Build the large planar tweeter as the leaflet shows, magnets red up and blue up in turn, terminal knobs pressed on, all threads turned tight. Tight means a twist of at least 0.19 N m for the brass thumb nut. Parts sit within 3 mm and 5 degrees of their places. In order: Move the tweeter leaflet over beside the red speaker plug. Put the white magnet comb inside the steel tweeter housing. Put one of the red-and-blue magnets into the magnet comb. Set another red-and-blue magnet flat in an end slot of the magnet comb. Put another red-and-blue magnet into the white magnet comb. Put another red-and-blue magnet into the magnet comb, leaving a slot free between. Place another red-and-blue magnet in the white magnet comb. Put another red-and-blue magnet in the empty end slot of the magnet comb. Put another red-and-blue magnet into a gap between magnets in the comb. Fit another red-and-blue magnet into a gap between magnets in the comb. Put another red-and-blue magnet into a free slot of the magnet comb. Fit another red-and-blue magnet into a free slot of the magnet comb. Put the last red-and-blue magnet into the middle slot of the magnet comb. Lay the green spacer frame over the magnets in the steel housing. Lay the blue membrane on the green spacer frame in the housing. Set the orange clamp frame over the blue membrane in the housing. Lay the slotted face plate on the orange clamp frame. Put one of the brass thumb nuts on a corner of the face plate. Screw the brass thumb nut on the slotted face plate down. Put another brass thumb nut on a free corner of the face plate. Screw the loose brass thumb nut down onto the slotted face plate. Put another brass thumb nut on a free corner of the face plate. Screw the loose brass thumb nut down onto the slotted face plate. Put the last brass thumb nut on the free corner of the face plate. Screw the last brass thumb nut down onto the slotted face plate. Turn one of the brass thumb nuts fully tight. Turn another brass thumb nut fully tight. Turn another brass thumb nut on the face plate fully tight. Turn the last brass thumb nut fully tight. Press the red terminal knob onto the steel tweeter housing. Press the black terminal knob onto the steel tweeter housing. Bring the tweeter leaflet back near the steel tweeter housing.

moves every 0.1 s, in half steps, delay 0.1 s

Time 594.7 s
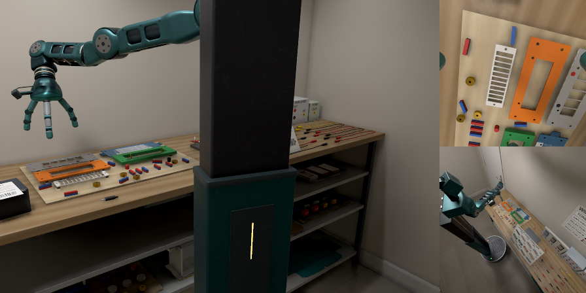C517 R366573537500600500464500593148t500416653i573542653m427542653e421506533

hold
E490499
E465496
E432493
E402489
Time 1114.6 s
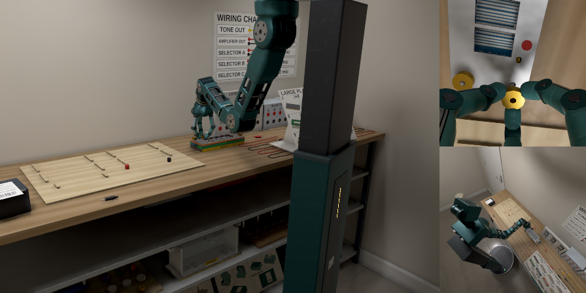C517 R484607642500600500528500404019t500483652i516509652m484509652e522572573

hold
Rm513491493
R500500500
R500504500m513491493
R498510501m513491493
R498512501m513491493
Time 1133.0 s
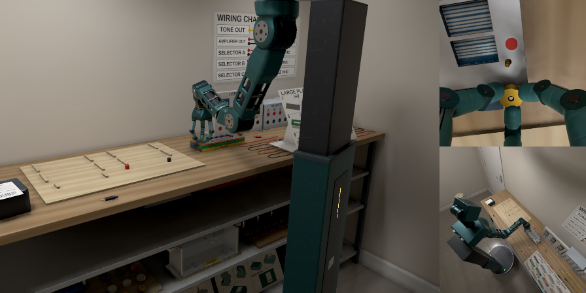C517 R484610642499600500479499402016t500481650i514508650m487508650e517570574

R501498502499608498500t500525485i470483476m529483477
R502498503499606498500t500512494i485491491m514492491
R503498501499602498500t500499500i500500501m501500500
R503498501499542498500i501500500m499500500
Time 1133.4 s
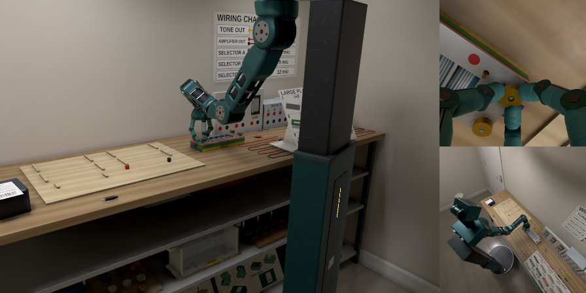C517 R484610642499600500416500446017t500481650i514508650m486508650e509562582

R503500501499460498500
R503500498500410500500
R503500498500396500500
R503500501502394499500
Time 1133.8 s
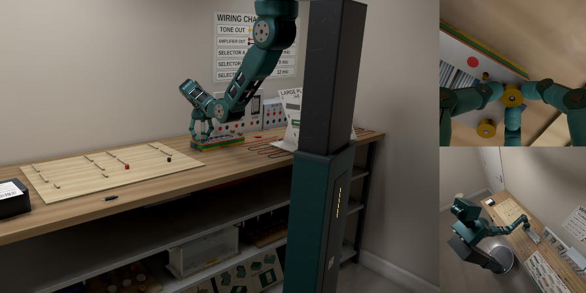C517 R484610642500600500436499423021t500479651i516509651m484509651e514568577

R500500500500396500500t500497501i501500501m499501501
R502500499500396500500t500510496i486492492m515492492
R502500499501398502500t500522488i472484480m528484480
R501500502502426503500t500528483i465480471m534480471
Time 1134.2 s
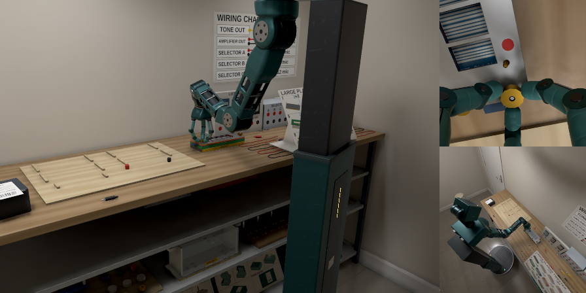C517 R484610642501600499509499400018t500481650i515508650m486508650e522573572

R501498504501468502500i467481473m532481473
hold
hold
R498500501500500500500
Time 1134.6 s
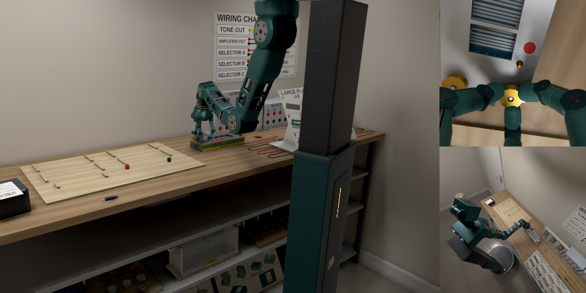C517 R484611642501600500533500406016t500481650i513508650m487508650e523573572

hold
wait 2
R500500500500500500500
hold
hold
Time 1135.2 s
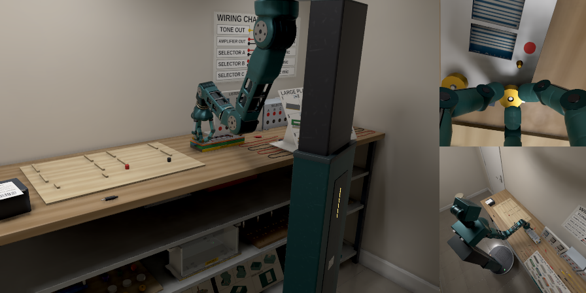C517 R484611641501600501533500406016t500481650i513508649m487508649e523573571

hold
Rt500524486i473484479m527484479
Rt500510495i487492493m513492493
Rt500499500i500500501m500500501
Rt500499500i501500500m499500500
Rt500499500i501501499m499501499
Rt500499500i501501499m499501499
Rt500496500i504502500m496502500
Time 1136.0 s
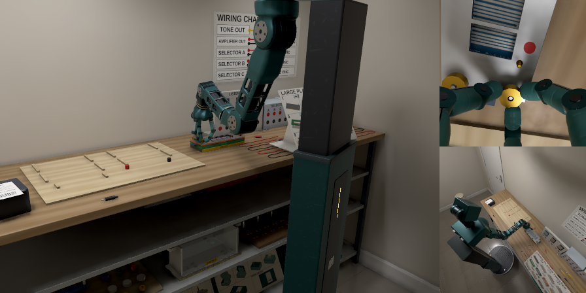C517 R484610641501600501533500406021t500479650i516509650m485509650e523573571

Rt500493501i508504501m492505501
Ri508504502m492505502
Rt500497502
Ri501501501m499501501
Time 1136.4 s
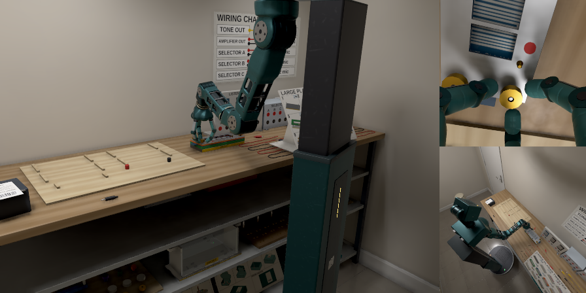C517 R484611642501600500533500406037t500472651i523513651m477513651e523573571

R498498501t500503501i497498501m503499501
R498498504499502503500t500505500
Rt500503499i498499499m502499499
Rt500512496i487492494m513492494
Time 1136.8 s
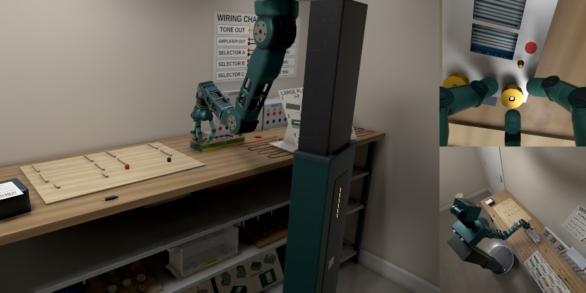C517 R484610642500600500532500405033t500475652i521512653m478512652e523573572

Rt500504500i497498500m503498500
R500498500t500502501i499499502
Rt500502499i496497498m504498499
Rt500518491i478487486m522487487
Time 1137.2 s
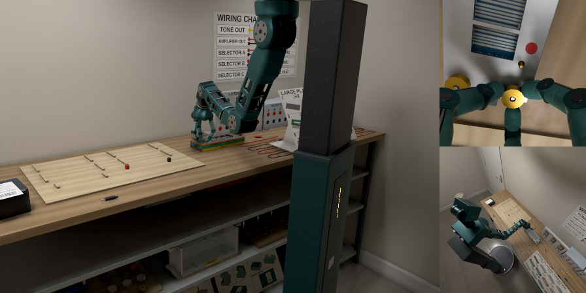C517 R484610642500600500532500405024t500480652i517510652m482510652e523573572

Rt500524486i470483478m530483479
R500500500500502500500t500521489i474485482m525486483
R500498500500536500500t500523487i472484480m527484480
R498498501500576500500t500525485i470483478m529483478
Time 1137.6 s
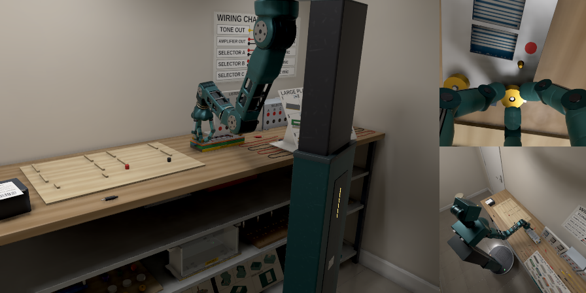C517 R484610642500600500528500404017t500482651i514508650m486508650e522573572

R498500501499598498500t500527484i469482476m530482476
R498498501500604500500t500529481i466480472m533481472
R500498500500604500500i467480472
R500498500499604498500t500525485i471483478m529483478
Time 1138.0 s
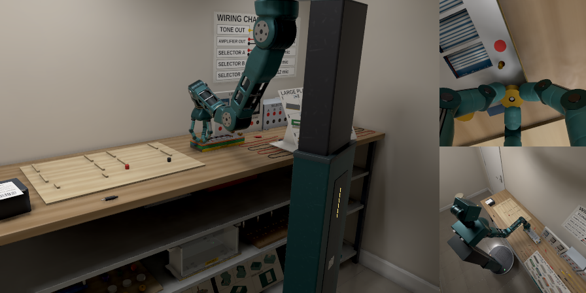C517 R484610642499600500458500409016t500482651i514508650m486508650e515568576

R500498500499604498500t500511495i487492493m513492493
R500498500499600498500t500499500i500500501m500500501
R500498500500534500500t500499500i501500500m499500500
R500500500500450500500t500499499i501501499m499500499
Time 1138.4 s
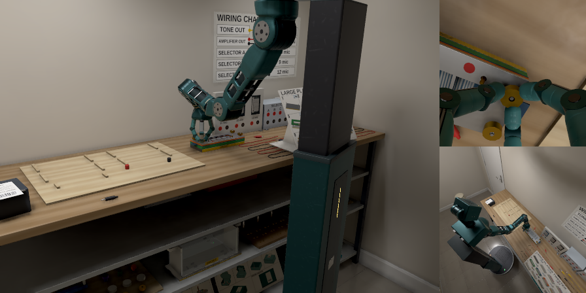C517 R484610642500600500409500459020t500481651i516509652m485509651e509562583

R502500499500406500500
R502500499500396500500
R500500500500396500500t500501500
R500500500500396500500t500496502i502501502m497502502
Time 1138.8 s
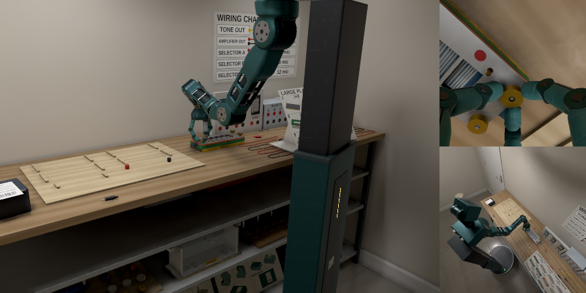C517 R484610642500600499454499411022t500479650i517510650m484509651e516569575

R501500502501396502500i500500502
R501500502501400502500t500506498i491495496m509495496
R503500501503466501500t500522490i475485484m526485484
R500500500501550502500t500531481i465480470m536479470
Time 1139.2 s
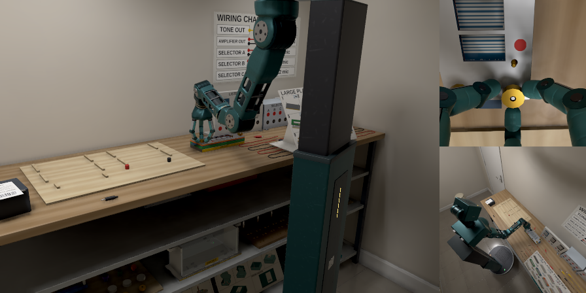C517 R484610642500600499523499403020t500480651i515509651m485509651e522573572

R500500500500594500500t500527484i467481473m533481473
R500498500500604500500t500520489i473484480m526485481
R502498499500604500500t500522487i470483477m528484478
R502498499500604500500t500520489i472484480m526485481
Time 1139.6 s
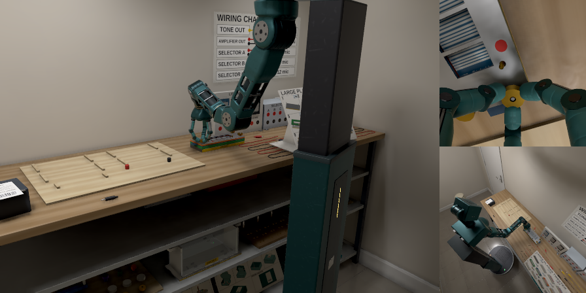C517 R484611642499600500458500409017t500482650i515509650m486508650e515568576

R500498500499604498500t500509496i487493493m512493493
R500498500499598498500t500499500i500500501m501500500
R501498497500534500500t500499500i501500500m499500500
R501498497500452500500
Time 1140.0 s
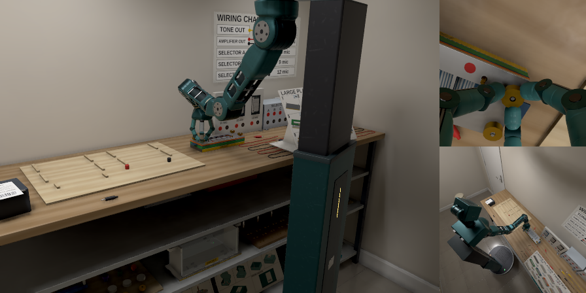C517 R484610642500600500409500459020t500481651i516509652m485509651e509562583

R501500497500406500500
R502500499500394500500
R500500500502394499500
R498500501503396501500t500499501m501500500
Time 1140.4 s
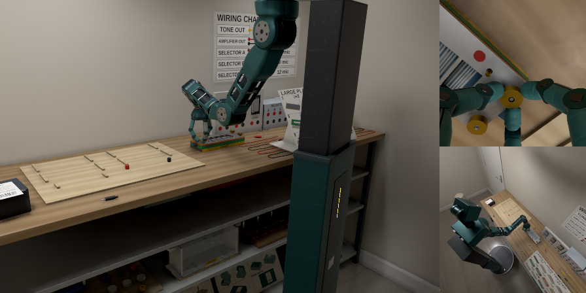C517 R484610642500600499455499411022t500480651i516509651m484509651e516569575

R500500500501396502500t500511495i484491491m516491491
R500500500501402502500t500523487i471483479m529483479
R501498502501466502500t500528483i466480472m534481472
R499498503501548502500m532481473
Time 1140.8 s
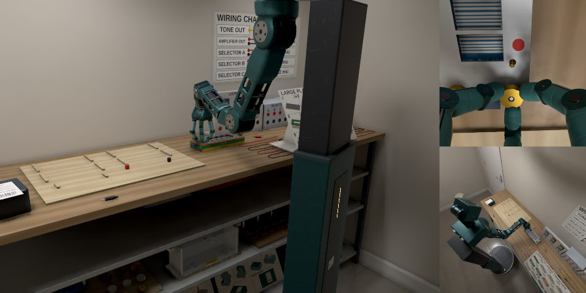C517 R484611642500600500523500403017t500481650i514508650m487508650e522573572

R498498504500592500500t500528483i468482474
R499498503500604500500m531482474
R499498503501608502500
R501496504502606499500t500524486i472484479m527484479
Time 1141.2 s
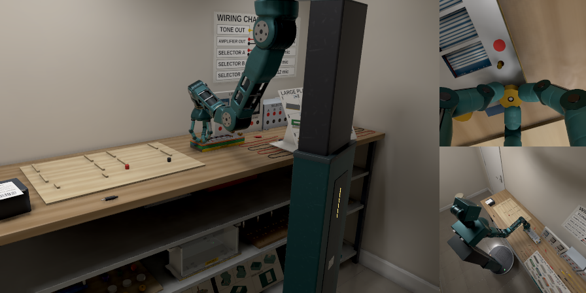C517 R484611642500600500458499409016t500481650i513508650m487508649e515568576

R502496503499606498500t500511495i487492493m513493493
R502496503500600500500t500499500i499500500m501500500
R503498501500534500500t500499500i501500500m499500500
R503498501499452498500
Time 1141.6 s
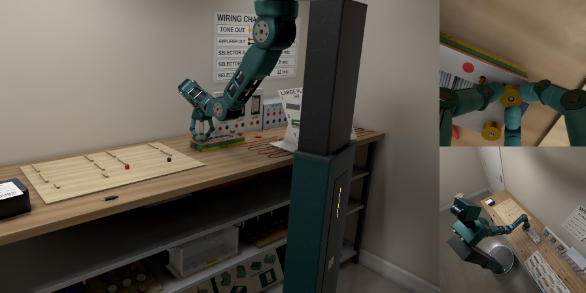C517 R484611642499600500411499455018t500480651i514508651m486508650e509562583

R502500499499408498500
R502500499500396500500
R503500501500394500500i497498499m502499499
R501500502501396502500t500499501i499499500m500500501
